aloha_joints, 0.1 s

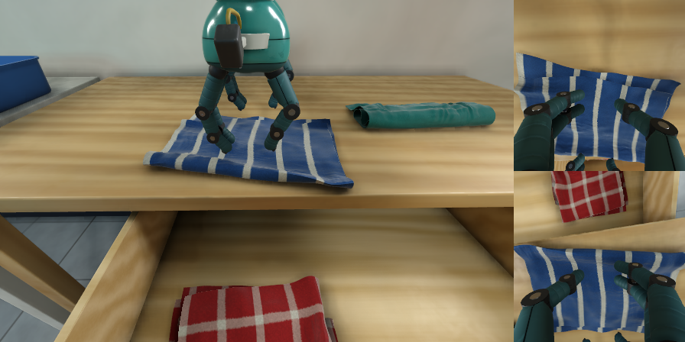R joints 134 29 -120 98 -63 48 173, 439 12 831, -2 0 -100, 8 100 0, 42, tips 0 -31 145, 12 29 146, -12 29 147. L joints 105 28 -80 63 -89 82 -37, 578 0 837, 0 -1 -100, -8 -100 1, 42, tips 0 30 145, 12 -29 147, -12 -29 146. Torso joints 424. Base. Head 0 38. Camera 188 0 970, 79 0 -61, 0 -100 0
[1.841, 0.484, -1.392, 1.101, -1.558, 1.430, -0.645, 0.33, 0.000, 0.030, 0.145, 0.012, -0.029, 0.147, -0.012, -0.029, 0.146, 2.342, 0.504, -2.101, 1.712, -1.102, 0.836, 3.014, 0.34, 0.000, -0.031, 0.145, 0.012, 0.029, 0.146, -0.012, 0.029, 0.147, 0.424, 0.000, 0.000, 0.000, 0.001, 0.661]

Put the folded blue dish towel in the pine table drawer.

[1.796, 0.461, -1.434, 1.085, -1.571, 1.368, -0.637, 0.33, 0.000, 0.030, 0.145, 0.012, -0.029, 0.146, -0.012, -0.029, 0.146, 2.322, 0.445, -2.173, 1.699, -1.104, 0.737, 3.024, 0.34, 0.000, -0.030, 0.145, 0.012, 0.029, 0.146, -0.012, 0.030, 0.146, 0.427, 0.000, 0.000, 0.000, 0.001, 0.661]
